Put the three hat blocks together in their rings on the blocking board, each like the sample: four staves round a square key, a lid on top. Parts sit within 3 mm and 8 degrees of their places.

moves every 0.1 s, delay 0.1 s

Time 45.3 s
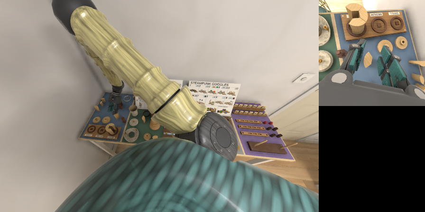C553 R406677370468582453415497552039e439519349

hold
hold
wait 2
R500507500
R501513500
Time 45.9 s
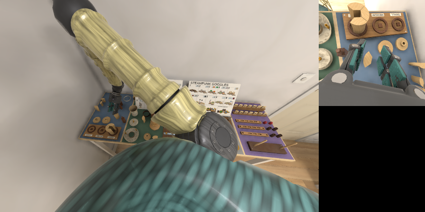C553 R406678371469582453414496551039e439520349

R501516500
R500514500
R500511499
R500507499
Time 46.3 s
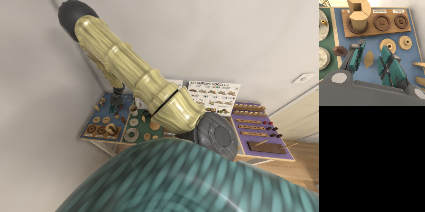C553 R406684370469582452414497551039e438526351

R500504500
hold
hold
R500499499500500500478
